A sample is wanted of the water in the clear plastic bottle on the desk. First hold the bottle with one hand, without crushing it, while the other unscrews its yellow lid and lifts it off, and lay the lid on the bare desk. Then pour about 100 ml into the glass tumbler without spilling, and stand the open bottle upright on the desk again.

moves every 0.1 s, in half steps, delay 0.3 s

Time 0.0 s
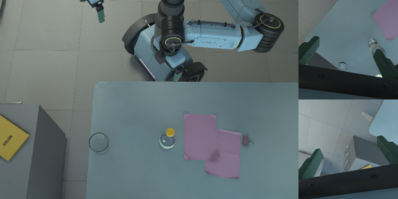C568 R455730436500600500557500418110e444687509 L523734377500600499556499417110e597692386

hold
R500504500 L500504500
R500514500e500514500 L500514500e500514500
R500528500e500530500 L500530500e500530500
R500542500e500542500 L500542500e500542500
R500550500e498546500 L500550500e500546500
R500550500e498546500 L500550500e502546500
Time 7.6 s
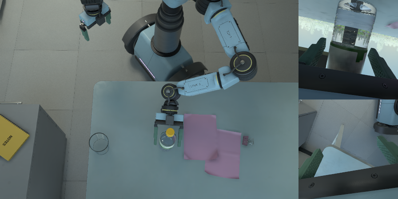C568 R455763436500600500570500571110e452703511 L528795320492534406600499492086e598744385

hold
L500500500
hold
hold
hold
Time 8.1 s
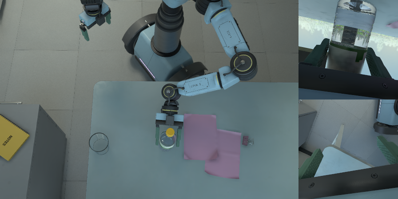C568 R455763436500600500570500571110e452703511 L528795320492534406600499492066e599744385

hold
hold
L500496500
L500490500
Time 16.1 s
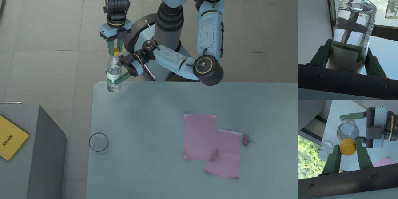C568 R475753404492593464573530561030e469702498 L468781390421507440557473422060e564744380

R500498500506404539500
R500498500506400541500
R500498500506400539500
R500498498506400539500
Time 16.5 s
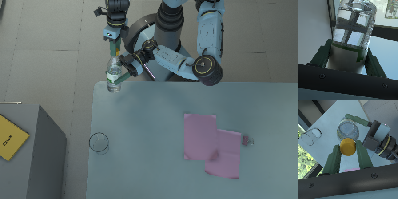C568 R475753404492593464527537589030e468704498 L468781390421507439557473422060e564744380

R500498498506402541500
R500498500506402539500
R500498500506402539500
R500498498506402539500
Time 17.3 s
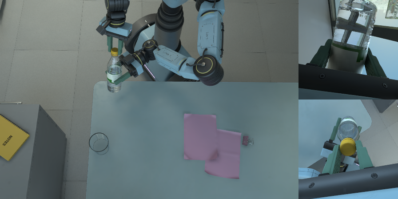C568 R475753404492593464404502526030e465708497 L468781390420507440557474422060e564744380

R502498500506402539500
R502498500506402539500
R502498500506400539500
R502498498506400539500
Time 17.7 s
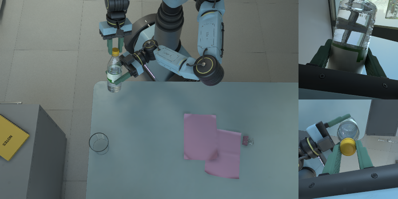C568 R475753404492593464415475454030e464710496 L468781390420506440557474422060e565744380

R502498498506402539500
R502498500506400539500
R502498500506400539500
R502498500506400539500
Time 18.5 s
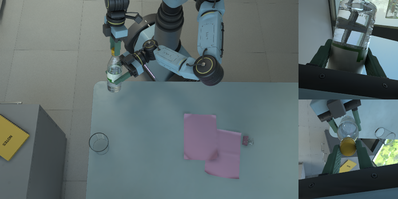C568 R475753404492593463553473420030e462713496 L468781390420506440556473422060e564744380

R500500502504454518500
R500496504501476510500
R502492504
hold
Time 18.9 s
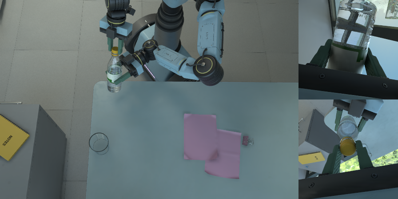C568 R475752404492593464593493463030e462713496 L468781390420507440556473422060e564744380

hold
hold
R500494502
R502486504
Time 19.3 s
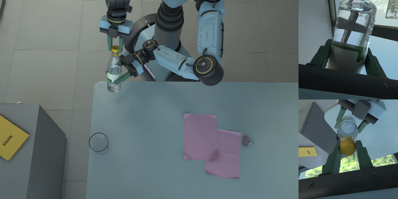C568 R475751405492593463596498474030e462713496 L468781390420507440556473422060e564744380

R501482506 L500498496
R501480508 L503500490500498500500
R501482508e503484508 L508500477500492496500
R501488506 L512502459501488494500
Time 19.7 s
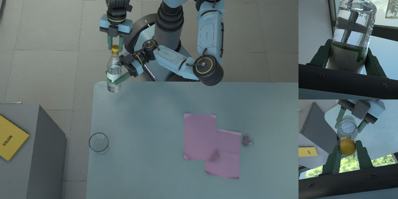C568 R476750405492593463596498473030e462712497 L468781390420507440556473422060e564744380

R500506498500498500500 L518502435501482492500e520488498
R497524492498496500500 L524504416503476490500e520486500
R496550484496496498500 L529506406503474488500e522486500
R492570477492494497500 L529506404503472486500e518488500
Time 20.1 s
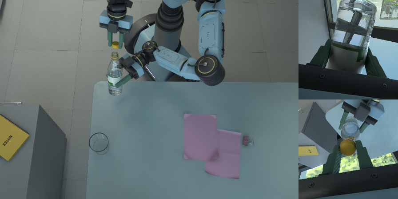C568 R476746407492593463596498473030e462710498 L470782385424509436560472425060e566744380

R491588469490492497500 L531504402501472486500e516488499
R489600465490490497500 L531504402501472488500e508494501
R491602463490490499500 L531504402503472488500e504494500
R489604463490492499500 L531504402503472486500e498492500
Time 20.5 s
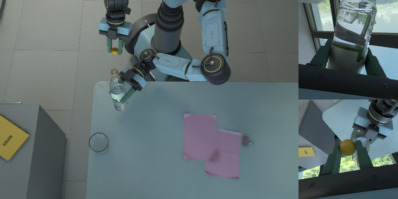C568 R475756403494592460597496477030e459715497 L475783365438516423570467437060e571741380

R489602465490492497500 L531502404501472486500e492494499
R491604467490490497500 L531506406501472488500e482496500
R491596471490492499500 L531508406503472488500e480498500
R494588479492494499500 L531502408503472486500e472496501
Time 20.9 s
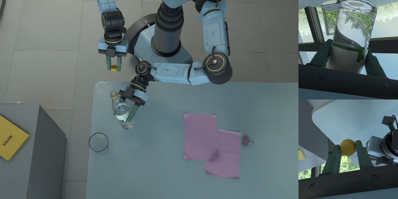C568 R472778396498589453598493484030e458729494 L482784343458523412578461452060e572739380

R497572486 L528500418501476488500e470496501
R499562494 L522500432501480490500
R498544496 L517500451501486494500
R500534500 L511502471500490496500
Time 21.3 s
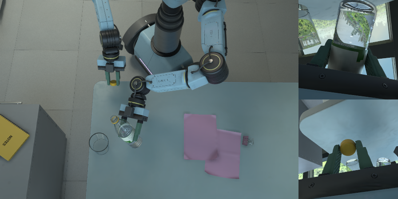C568 R471799389503585448599491490030e459744492 L488785322480528406583454468060e567739380

R498518500 L505500486
R500510502
R500504502
hold
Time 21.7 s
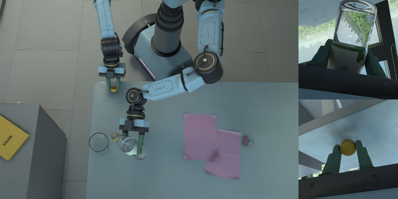C568 R470810388503585447599491491030e462750490 L492786311492529405584450478060e563739380

hold
R500504500
R500506500
R500508500 L500500500500500498500
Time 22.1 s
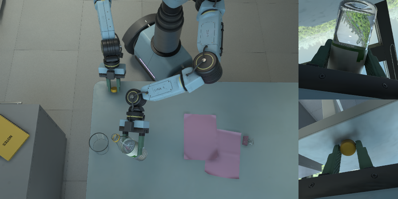C568 R470811388503585447599491491030e462751490 L492786310493529405584450478060e563739381

R500512500
hold
hold
R500506500500498500540
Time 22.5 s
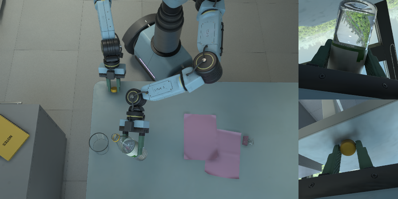C568 R470811388503585447599491491030e462751490 L492786310493530405584450478060e562739381

R500502500 L498500500498500496500
R500500500 L498500500499500492500
R494500499 L500500500497500490500
R494494501 L500502500497500488500
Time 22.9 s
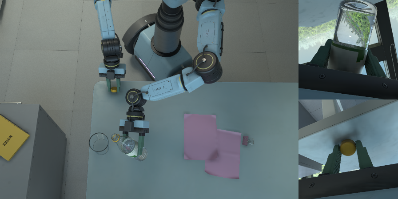C568 R470812388503585447599491491035e462751491 L492786310493530405583449478060e562739381

R496484502 L500502500497500486500
R502466504498502500500 L500502500496500484500
R503450510494502501500 L502502500494500481500e492510501
R504434522487502505500 L502504500494500477500
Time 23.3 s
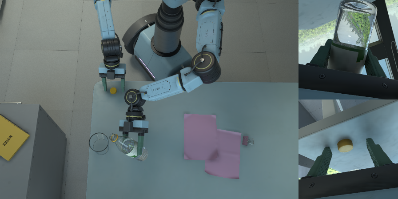C568 R470811389503585447599491491070e462751491 L492786310495528404579443479060e561739381

R503422534481504506500 L502504500494502475500
R506414545473506510500 L500504500492502473500
R507412551471508511500 L500506500492500473500e484512501
R511420551471508509500 L502506500494500473500
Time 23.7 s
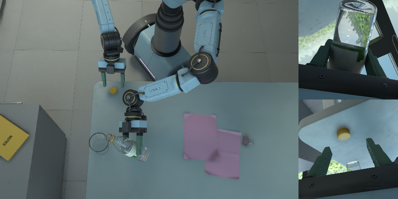C568 R471801391501582443599493490070e455743494 L492787310499525403571432481060e558741381

R510432545475506508500 L502506500494500473500
R507450533481504506500 L502504500492500473500
R502468518490502503500 L502504500492500475500
R501484508496502502500 L502502500494500477500e490510503
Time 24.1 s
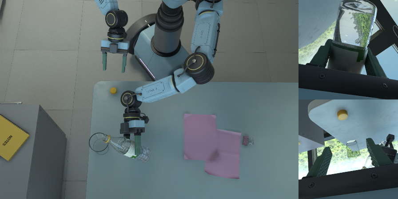C568 R472782401491568428599498486070e444729506 L493789310503520402555418485060e555743382

Re496506502 L502502500496500480500
L502502500496500482500e500514502
L502502500495500486500
L502496498495500487500
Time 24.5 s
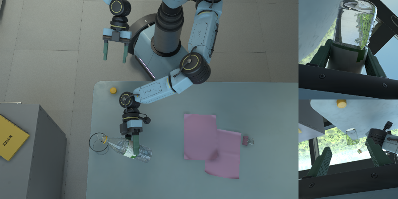C568 R473774406487561422599500484070e441726511 L493789310506514401539408489060e552744382

L500498500497500490500
L500498500499500492500
hold
L502496500498500498500
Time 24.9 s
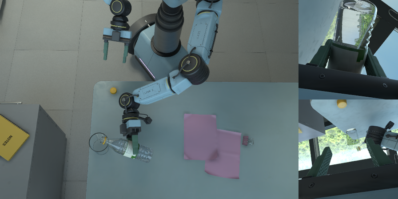C568 R473774406487561422599500483070e440727511 L493790310508510401528404493060e551747383

hold
hold
hold
hold
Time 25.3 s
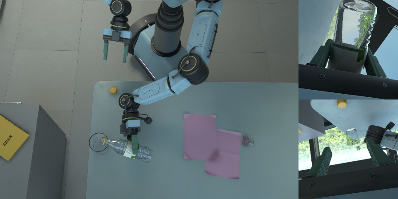C568 R473774406487561422599500483070e440727511 L493790310508509401524403493060e551747383

hold
hold
hold
hold
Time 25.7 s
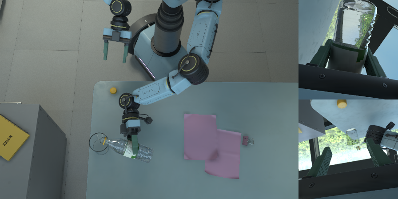C568 R473774406487561422599500483070e440727511 L493789310508509401524403494060e551747383

hold
hold
hold
hold
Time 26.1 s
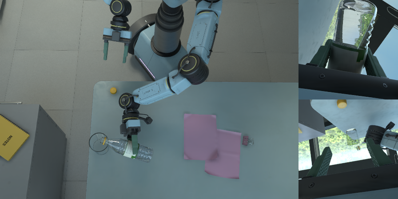C568 R473774406487561422599500483070e440727511 L493789310508509401524403494060e551747383

hold
hold
hold
hold
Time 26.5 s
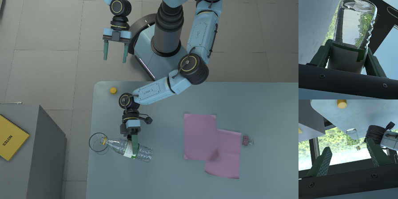C568 R473774406487561422599500483070e440727511 L493789310508509401524403494060e551747383

hold
hold
hold
hold
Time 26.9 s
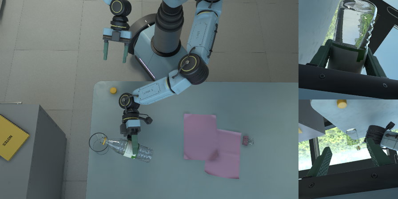C568 R473774406487561422599500483070e440727511 L493789310508509401524403494060e551747383

hold
L498496500500500498500
L498494500499502494500
L498490500497502490500
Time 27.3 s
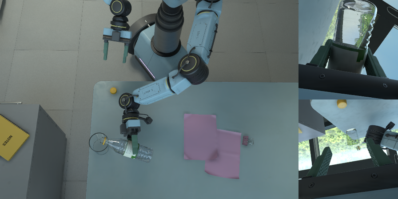C568 R473774406487561422599500483070e440727511 L493789310508509401524403494060e551747383

L498486500495500486500
L496480498496500482500e498502500
L498480498496500480500e504508498
L500480498494500479500
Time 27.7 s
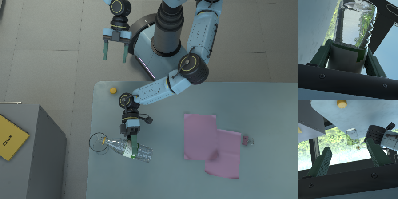C568 R473774406487561422599500483070e440727511 L493789310508507401520402494060e551746383

L500482500494500481500
L498484502497500488500
L500490502499500492500
L500494500
